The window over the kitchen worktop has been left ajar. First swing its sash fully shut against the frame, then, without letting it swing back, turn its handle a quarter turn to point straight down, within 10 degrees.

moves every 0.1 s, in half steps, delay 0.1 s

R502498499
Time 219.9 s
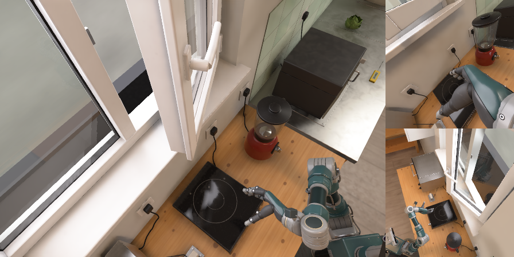C559 R533722303417556496508519598095t515488623i521606624m504606625r487607622l472604602e610731339

Rt507504501i500503499m500501500
R503500497t537527501i501509496m500509499r500504499
R503500497t558557487i503525486m500522495r499513495l497504497
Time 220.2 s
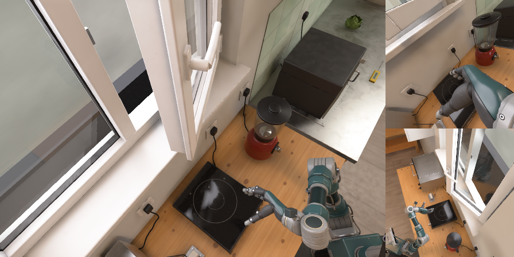C559 R533722303417556496508519598095t516489623i521606624m504606625r487607622l472604602e610731339

Rt550582467i505530479m500539482r497528485l494509493
Rt510588453i505530475m500535479r496531480l490516486
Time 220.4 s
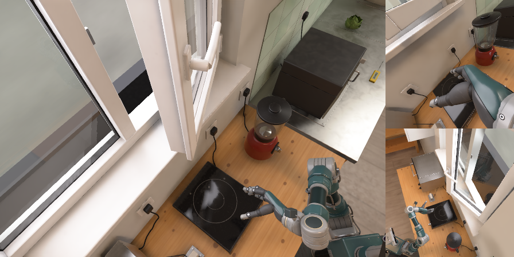C559 R533722303417556496508519598088t552512624i522615620m504617624r487612620l471605602e610731339

Rt486562464i503516485m501522484r496521484l491516485
Rt480531481i501505495m501507493l494508492
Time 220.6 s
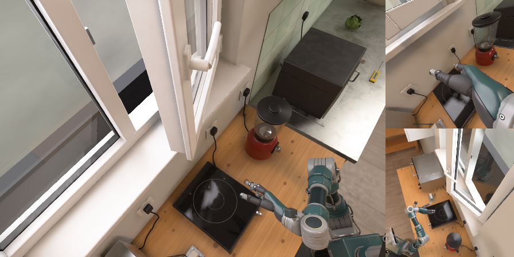C559 R533722303417556496508519598054t580570594i525635606m504644611r485633608l467611598e610731339

Rt489509496i500497502m500500499r499502498l497503497
Rt496502499i498480512m500488509r500496504l499500499
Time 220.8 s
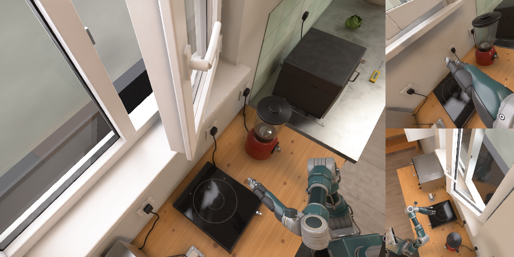C559 R533722303417556496508519598032t563599577i527642600m504651604r483642601l462619590e610731339

Rt501498502i497458512m500464516r502477513l501491505
Rt503496503i497449502m500445510r503454512l505471510
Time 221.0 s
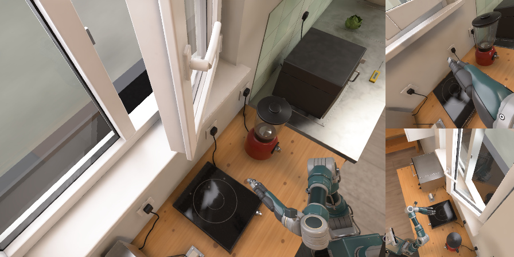C559 R533722303417556496508519598025t560601576i526634606m504648606r483641601l461619590e610731339

Rt505495502i498462493m500451497r503450503l506458503
Rt504497501i500482492m500470492r502463494l505465496
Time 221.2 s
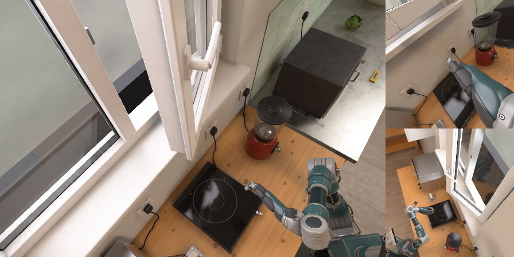C559 R533722303417556496508519598000t561599578i523599613m504615620r485617614l463607597e610731339

Rl502481494
Rt501499501i500498499r501493497
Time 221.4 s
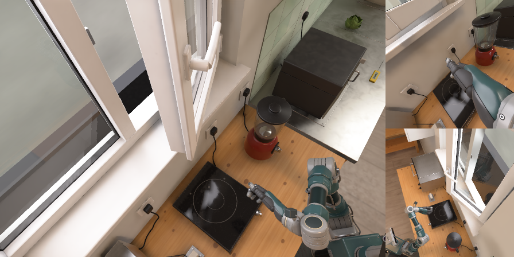C559 R533722303417556496508519598000t563597579i523582606m504589612r486586610l467577596e610731339

Rm500498499r500497498l501496497
Rr500498498
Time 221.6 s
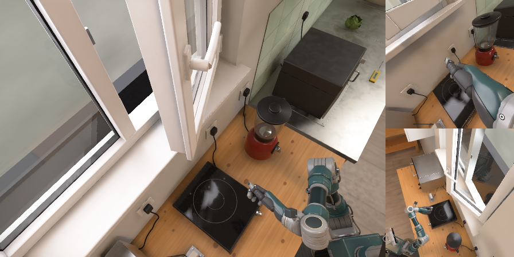C559 R533722303417556496508519598000t565596579i523581605m504585612r487580608l467571594e610731339

R503492497e499494502
R503484497e499486502
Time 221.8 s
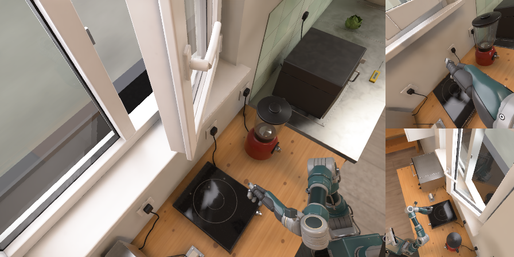C559 R533722303417556496508519598000t564596580i523580605m505584611r487579606l469569591e610731339

R503478497e499480502
R502472499e499474502
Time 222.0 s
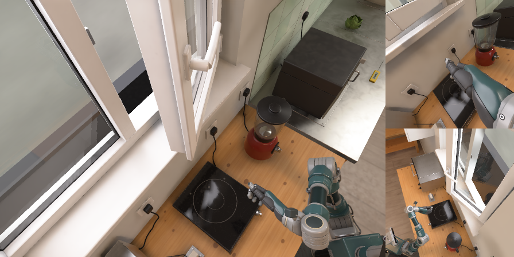C559 R533720303417556496508519598000t564596580i523580605m505584611r487578606l468569591e610729339

R502466499e499468504
R504458499e499460504
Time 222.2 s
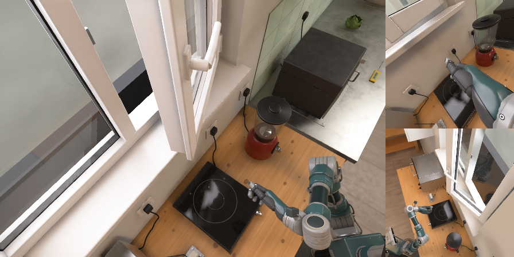C559 R533718303417556496508519598000t564596580i523580605m505584611r487578606l468569591e610727339

R505454497e499456502
R503448497e501454498
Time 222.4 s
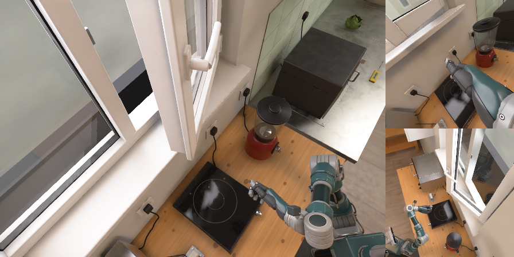C559 R533713303417556496508519598000t564596580i523580605m505584611r487578606l468569591e610723339

R503444497e501454496
R502448499e501456498
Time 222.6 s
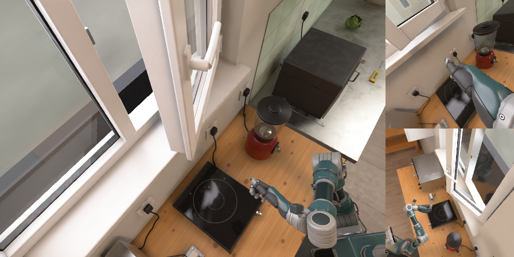C559 R533708303417556496508519598000t564596580i523580605m505584611r487578606l468569591e610718339

R502454499e499458502
R502456499e499458502
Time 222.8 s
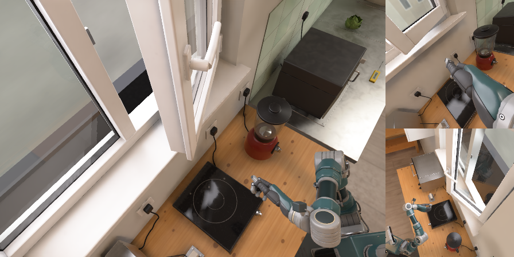C559 R533703303417556496508519598000t564596580i523580605m505584611r487578606l468569591e610713338

R502454499e499458502
R503456497e499458502
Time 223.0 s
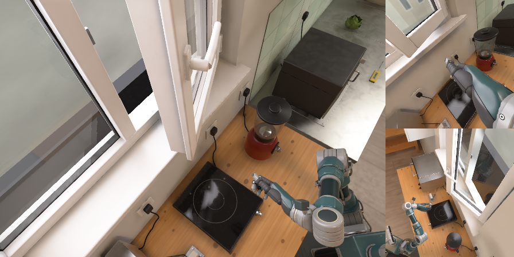C559 R533698303417556496508519598000t564596580i523580605m505584611r487578606l468569591e610708338

R503456497e499458504
R503456497e499458504
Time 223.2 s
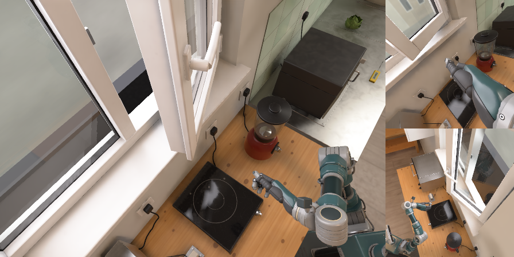C559 R533693303417556496508519598000t564596580i523580605m505584611r487578606l468569591e611704338

R502456499e499458504
R502456499e499458502
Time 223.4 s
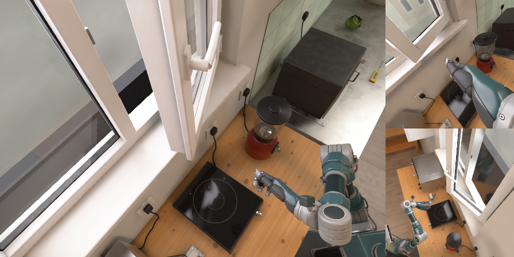C559 R533689303417556496508519598000t564596580i523580605m505584611r487578606l468569591e610699338

R503456497e499458502
R505452497e500458500
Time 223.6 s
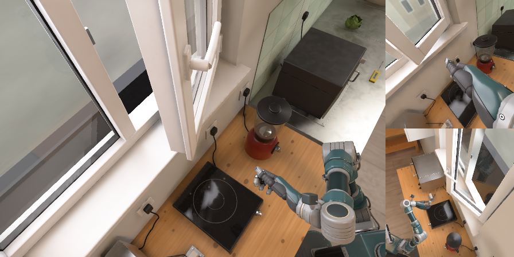C559 R533685303417556496508519598000t564596580i523580605m505584611r487578606l468569591e610695338

R505458497e499460504
R503456497e499458502
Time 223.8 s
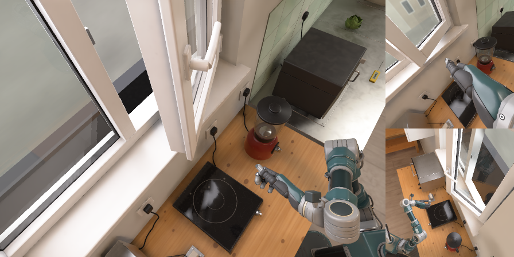C559 R533680303417556496508519598000t564596580i523580605m505584611r487578606l468569591e610690338

R502456499e499458502
R503456497e499458502
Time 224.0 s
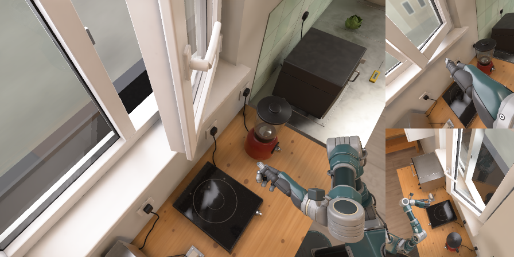C559 R533676303417556496508519598000t564596580i523580605m505584611r487578606l468569591e610686338

R505458497e499460504
R503458497e499460504
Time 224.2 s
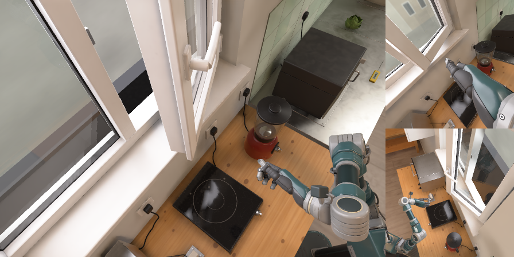C559 R533671303417556496508519598000t564596580i523580605m505584611r487578606l468569591e610681338

R502458499e499460504
R502454499e499458502
